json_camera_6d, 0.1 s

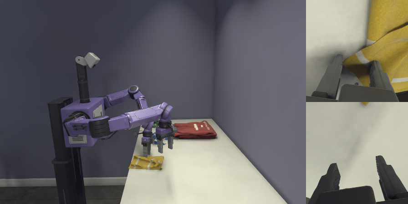R 68 250 1082, 3 98 21, 78 -16 61, 61. L -42 358 1385, -2 100 4, -33 3 -94, 46. Base. Camera 1456, -3 -98 -21
{"right": {"position": [0.068, 0.250, 1.082], "rotation": [-0.627, -0.140, 0.766, 0.778, -0.156, 0.608], "gripper": 0.061}, "left": {"position": [-0.042, 0.358, 1.385], "rotation": [0.943, 0.037, -0.332, -0.333, 0.032, -0.942], "gripper": 0.046}, "base": [0.000, 0.000, 0.000]}

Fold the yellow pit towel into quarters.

{"right": {"position": [0.068, 0.250, 1.083], "rotation": [-0.627, -0.140, 0.766, 0.778, -0.156, 0.609], "gripper": 0.061}, "left": {"position": [-0.042, 0.359, 1.384], "rotation": [0.943, 0.037, -0.331, -0.333, 0.033, -0.942], "gripper": 0.039}, "base": [0.000, 0.000, 0.000]}
